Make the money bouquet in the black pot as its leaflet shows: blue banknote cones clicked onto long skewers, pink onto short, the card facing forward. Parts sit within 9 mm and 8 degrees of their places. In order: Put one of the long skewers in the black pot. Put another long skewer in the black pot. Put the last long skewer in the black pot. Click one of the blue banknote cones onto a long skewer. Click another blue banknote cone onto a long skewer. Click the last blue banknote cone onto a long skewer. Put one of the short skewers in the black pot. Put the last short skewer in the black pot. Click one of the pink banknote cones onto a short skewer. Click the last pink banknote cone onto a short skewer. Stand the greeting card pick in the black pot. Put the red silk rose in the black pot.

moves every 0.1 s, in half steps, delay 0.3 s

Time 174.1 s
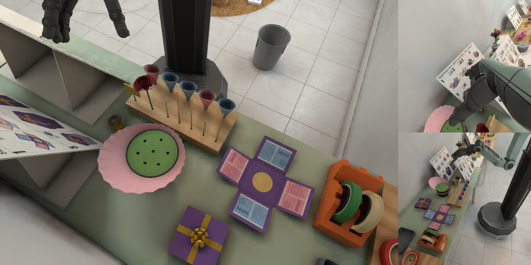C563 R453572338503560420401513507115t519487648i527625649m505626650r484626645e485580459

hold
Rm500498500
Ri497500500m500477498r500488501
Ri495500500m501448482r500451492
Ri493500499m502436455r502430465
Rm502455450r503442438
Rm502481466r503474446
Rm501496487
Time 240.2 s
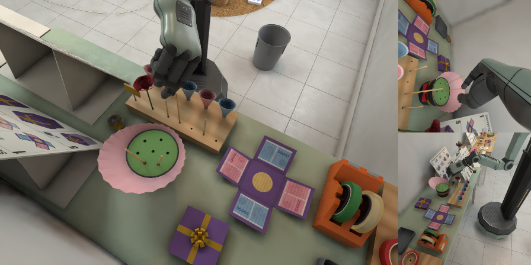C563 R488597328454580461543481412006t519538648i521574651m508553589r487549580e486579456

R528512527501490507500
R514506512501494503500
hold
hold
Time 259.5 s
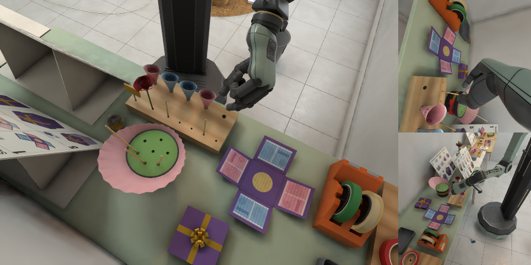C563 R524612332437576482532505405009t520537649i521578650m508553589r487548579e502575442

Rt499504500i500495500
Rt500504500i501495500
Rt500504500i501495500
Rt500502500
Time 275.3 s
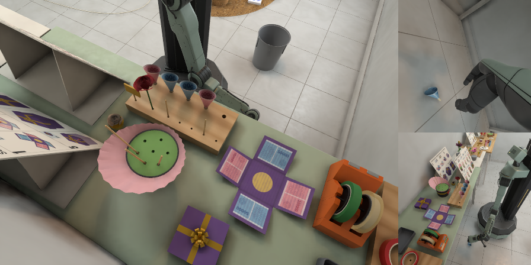C563 R555796369454589500498499400030t519523649i519590650m508553590r487548579e510727450

R500510500e500510500
hold
hold
hold
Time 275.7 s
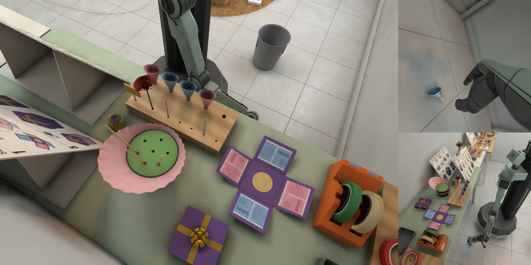C563 R555800369454589500498499400030t519523649i519590650m508553590r487548579e510735450

R499520497
R499540497
R500558496500498500500
R502568494
R502570494
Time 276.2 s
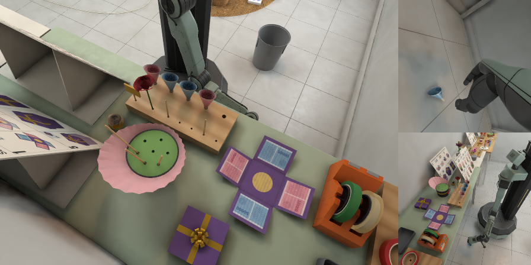C563 R555802369454589500498499400030t519523649i519590650m508553590r487548579e510735450

R502566496499498497500
R502552496
R501536498
R501518498
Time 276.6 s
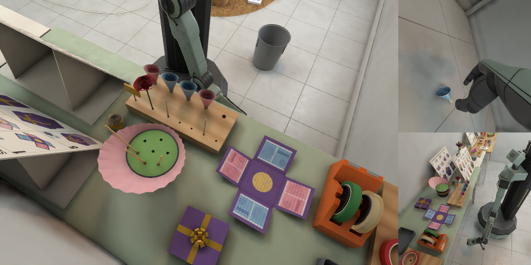C563 R555817367453588500499499400030t519523649i519590650m508553590r487548579e515733447

R500506500
hold
hold
R494516500502498501500
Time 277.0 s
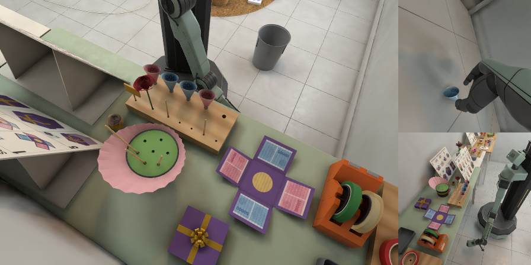C563 R555825367454589499500499400030t519523649i519590650m508553590r487548579e518731444

R487530499
R484534498502498501500
R484534498502498501500
R486530498
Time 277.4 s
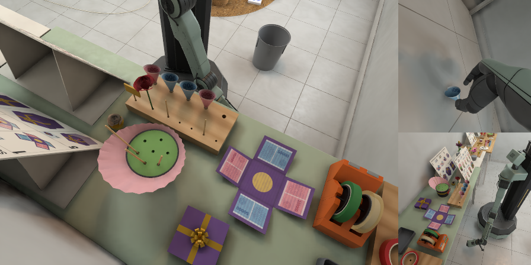C563 R554827367454589500500500400030t519523649i519590650m508553590r487548579e518731443

R487526499
R489522500
R490518502
R496510500
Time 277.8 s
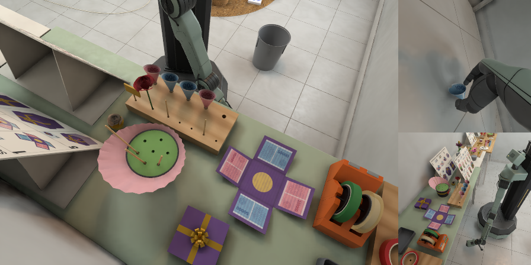C563 R551834366453588500501501400030t519523649i519590650m508553590r487548579e521729440

hold
R500500500502500501500
Rt500502500i500497500
Rt500505500i500493500
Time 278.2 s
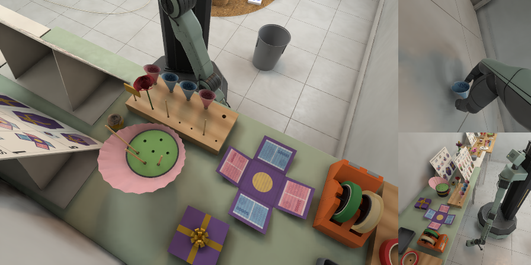C563 R550838366454589500501501400030t519523649i519590650m508553590r487548579e522727438

Rt500505500i501493500
Rt500505500i501493500
Rt500504500i501493500
Rt500504500i501493500
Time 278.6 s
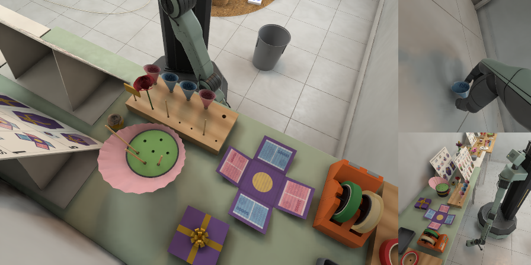C563 R550838367453588501501502400025t519526649i519585650m508553590r487548579e523727438

Rt500502499i500496499
Rt501506499i501494498m500500498r500500498
Rt501509498i501493497m500499496r500500496
Ri501493498
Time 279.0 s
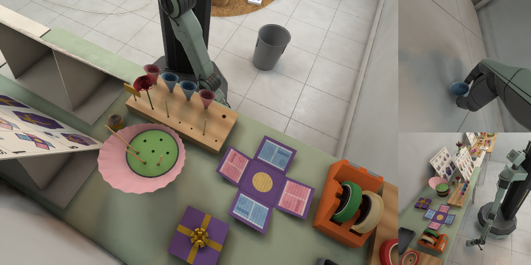C563 R550838367453588501501502400019t519528649i521580651m508553590r487548579e523727438

Ri501493498m500500496r500500496
Rm500500496r500500497
Rm500500496r500500497
R500498500m500500496r500501497
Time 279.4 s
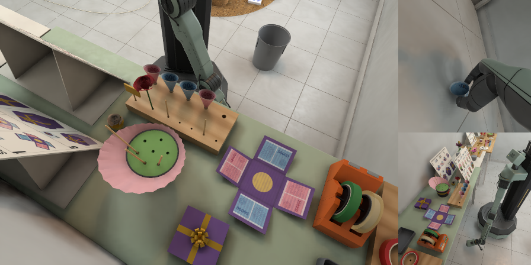C563 R549838367453588501501502400017t520529649i521579650m508552586r487548576e523727438

R498486499
R498474499m500500496r500501497
R500470500
R502468501m500501497r500501497
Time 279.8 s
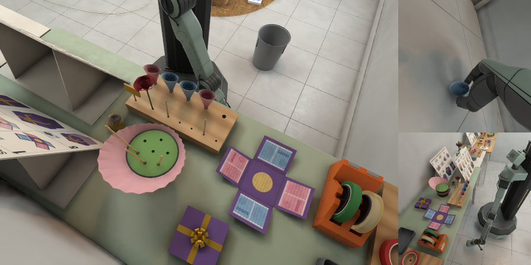C563 R550837367453588501501502400018t520529648i521579650m508552581r487549571e523727438

R502468501500500500500
R503468499
R504464502m500501499r500502499
R506454502
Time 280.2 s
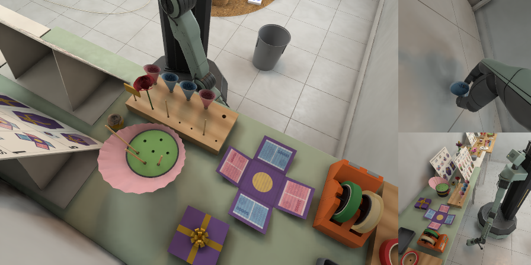C563 R550830367454589501501502400018t520529648i521579650m508553577r487550568e516731443

R511440505
R516428504
R517424507
R517428507
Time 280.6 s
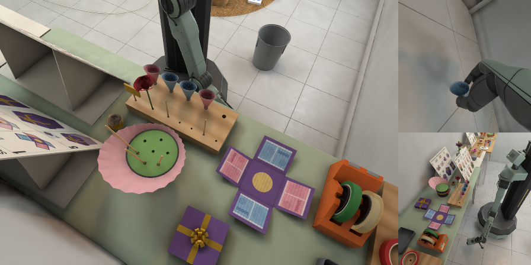C563 R551821367454589501502501400018t520529648i521579650m508554576r487552567e512733447

R513444505
R508462501
R504480500
hold
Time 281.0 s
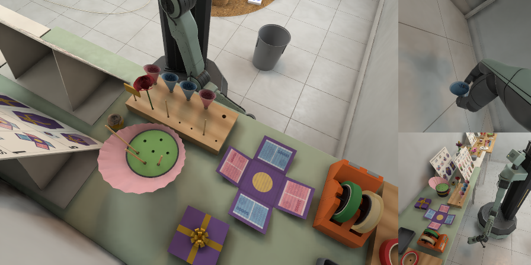C563 R554805368454589500502501400018t520529648i521579650m508554576r487552567e509735450

hold
hold
R500498500
R500492500e499492502
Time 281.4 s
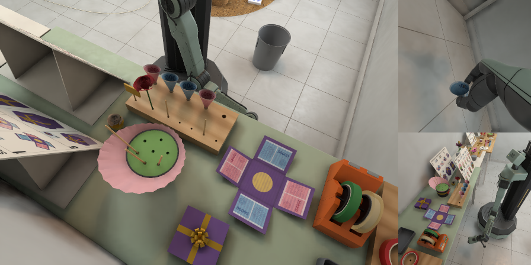C563 R555801368454589501501502400018t520529648i521579650m508554576r487552567e510735450

R500484500e499484502
R500478500e500476500
R500472500e500470500
R500464500e499464502
R500456500e499462502
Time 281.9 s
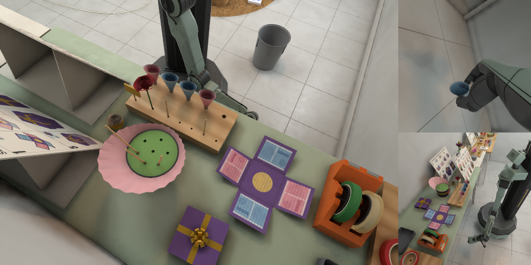C563 R555799368453589501501501400018t520529648i521579650m508554576r487552567e510733450

R500450500e497462501
R500456500e499462502
R500460500e500462500
R500464500e500462500
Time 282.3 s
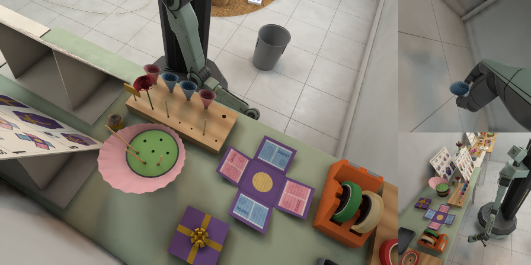C563 R555791369453589501502501400018t520529648i521579650m508554576r487552567e510726450

R500464500e500462500
R500462500e500462500
R500462500e500462500
R500464500e500462500
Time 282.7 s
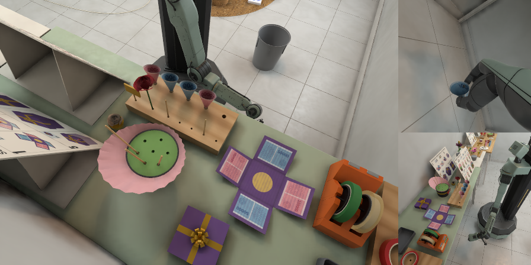C563 R555782369453589501502502400018t520529648i521579650m508554576r487552567e509717450

R500464500e500462500
R500462500e500462500
R500458500e499462502
R500460500e499462502
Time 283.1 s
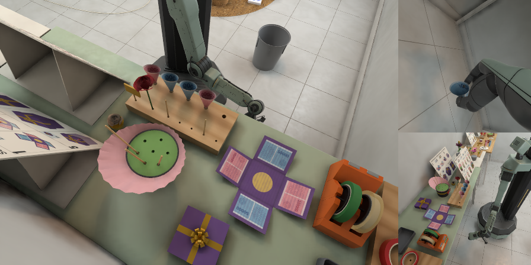C563 R555773369453588501501502400018t520529648i521579650m508554576r487552567e509709450

R500462500e500462500
R500466500e500462500
R500466500e500462500
R500464500e500460500
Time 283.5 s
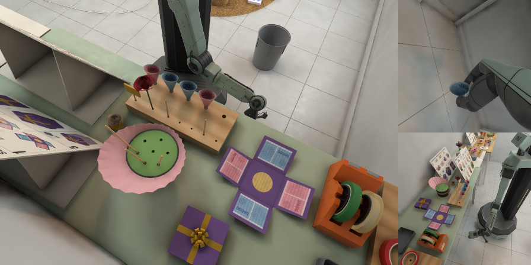C563 R555765369453589501502501400018t520529648i521579650m508554576r487552567e509701450

R500458500e500460500
R500460500e500460500
R500460500e499460502
R500460500e500460500
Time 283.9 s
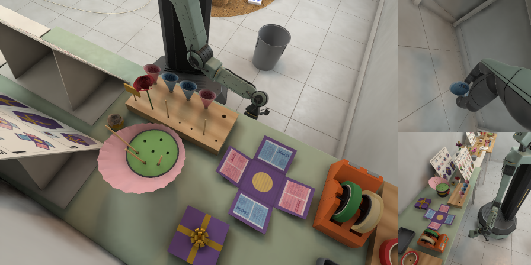C563 R555757369453588501501502400018t520529648i521579650m508554576r487552567e510692450

R500460500e500460500
R500460500e500460500
R500460500e500460500
R500460500e500460500
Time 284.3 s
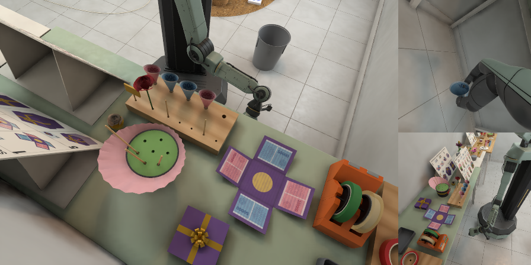C563 R555748369453589501501502400018t520529648i521579650m508554576r487552567e509683450

R500460500e500460500
R500460500e500460500
R500462500e500460500
R500462500e500460500
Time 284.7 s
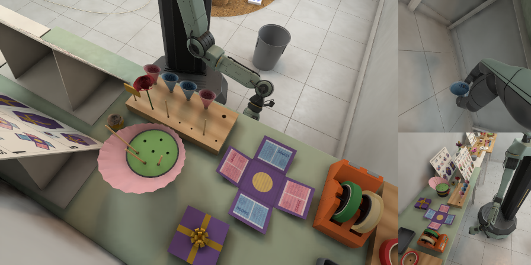C563 R555739369453589501501502400018t520529648i521579650m508554576r487552567e510674450

R500460500e499460502
R500460500t501509498i500493499e500460500
R500466500e500460500
R500474500e500462500
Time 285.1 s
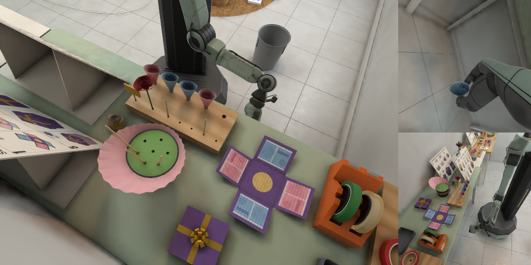C563 R555730369453588501501502400018t520529648i521579650m508554576r487552567e510665450

R500482500e500474500
R500490500e500488500
hold
hold
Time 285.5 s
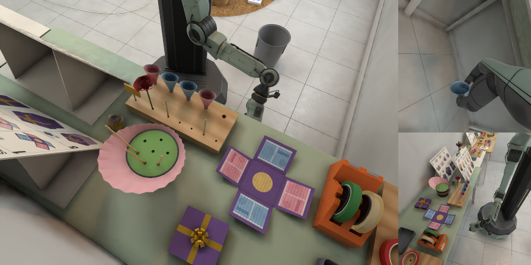C563 R555723369453588501501502400018t520530648i520580650m508554576r487552567e510657450

hold
R500496500
R500488500e499490502
R500480500e499480502
R500474500e500472500
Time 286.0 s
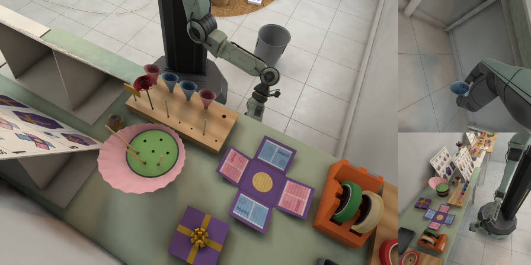C563 R555721369453588501501502400018t520530648i520580650m508554576r487552567e510655450

R500468500e500466500
R500460500e499462502
R500454500e497460501
R500450500e497460501
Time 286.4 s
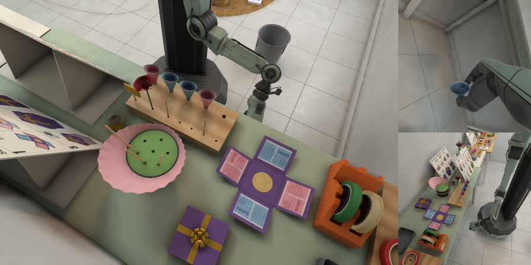C563 R555717369453588501501502400018t520530648i520580650m508554576r487552567e510651450

R500452500t500507499i501491498e499460502
R500460500e500460500
R500462500e500460500
R500460500e500460500
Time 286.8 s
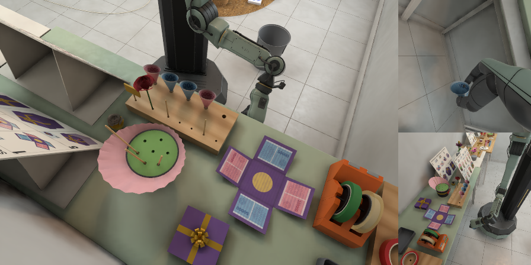C563 R555706369454589501502501400018t520530648i520580650m508554576r487552567e510643450

R500458500e500460500
R500460500e500460500
R500460500e500460500
R500462500e500460500
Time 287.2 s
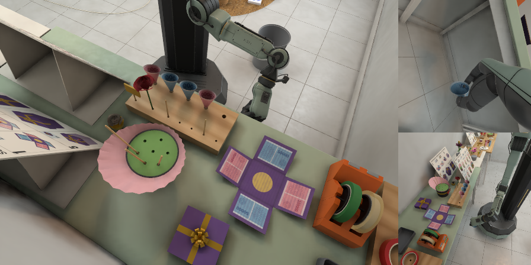C563 R555697369453589501501502400018t520530648i520580650m508554576r487552567e510634450

R500462500e500460500
R500458500e500460500
R500458500e500460500
R500462500e500460500
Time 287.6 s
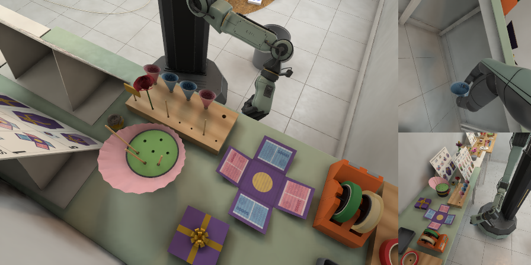C563 R555689369453588501501502400018t520530648i520580650m508554576r487552567e510625450

R500460500e499460502
R500458500e499460502
R500462500e500460500
R500464500e500460500
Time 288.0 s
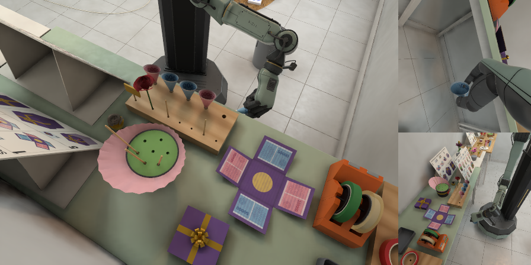C563 R555680369453588501501502400018t520530648i520580650m508554576r487552567e510616450

R500460500e500460500
R500456500e497460501
R500460500e499460502
R500462500e500460500
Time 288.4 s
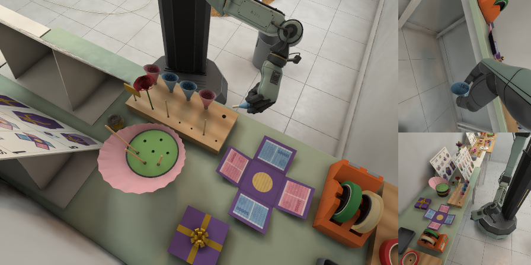C563 R555671369453588501501502400018t520530648i520580650m508554576r487552567e510607450

R500462500e500460500
R500458500e499460502
R500460500e499460502
R500462500e500460500
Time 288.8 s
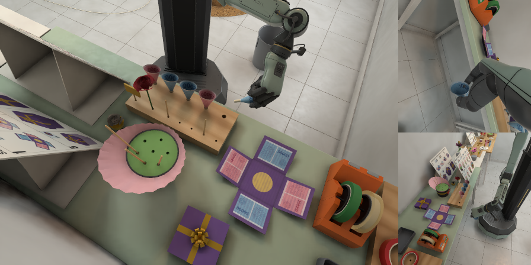C563 R555662369453589501501502400018t520530648i520580650m508554576r487552567e510598450

R500460500e500460500
R500460500e499460502
R498460499e499460502
R498462499e500460500
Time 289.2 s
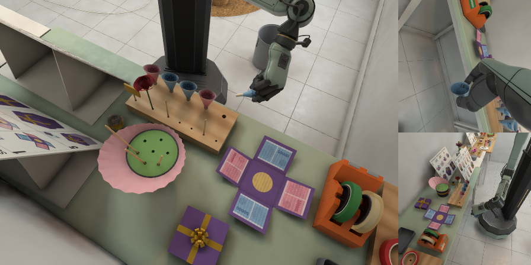C563 R555653369453589501501502400018t520530648i520580650m508554576r487552567e510589450

R500468500e500460500
R500476500e500464500
R500484500e500476500
R500490500
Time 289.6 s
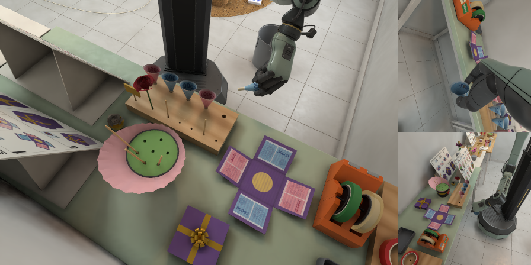C563 R555645369453589501501502400018t520530648i520580650m508554576r487552567e510581450

hold
hold
hold
R500476500
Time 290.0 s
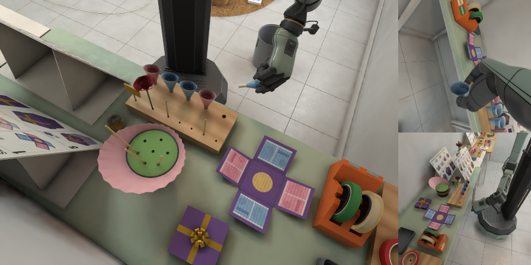C563 R555642369453588501501502400018t520530648i520580650m508554576r487552567e510575450

R500450500
R500426500
R497410497498502499500
R492400488496506494500
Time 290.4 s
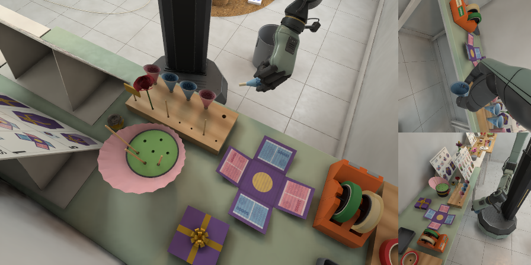C563 R555638368454589501502501400018t520530648i520580650m508554576r487552567e509576450

R483398478495510491500
R475406466492514488500
R470418457489518485500
R461430447486522481500
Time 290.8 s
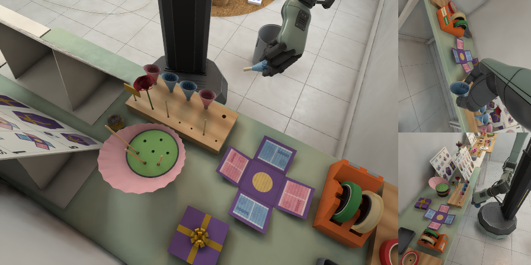C563 R554618367457590500499499400018t520530648i520580650m508554576r487552567e508576451

R453440442483524478500
R443452438483524478500
R438460435483524478500
R434466434483524478500
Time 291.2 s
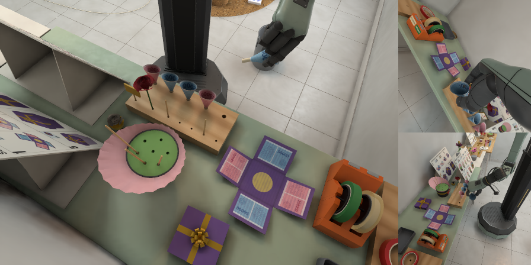C563 R547601357470595497484491402018t520530648i520580650m508554576r487552567e508575447

R431470432481524477500
R429474430481524477500
R428476429483524478500
R425478430483524478500
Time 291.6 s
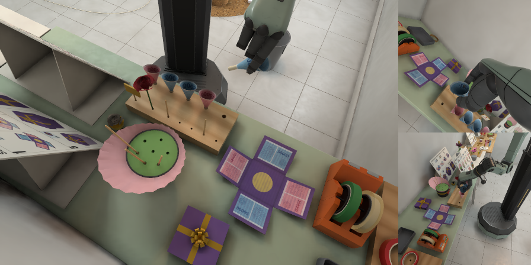C563 R534593342486598489464485408018t520530648i520580650m508554576r487552567e504575443

R426482428481524477500
R426482428481524477500
R428480427481524477500
R428482427481524479500
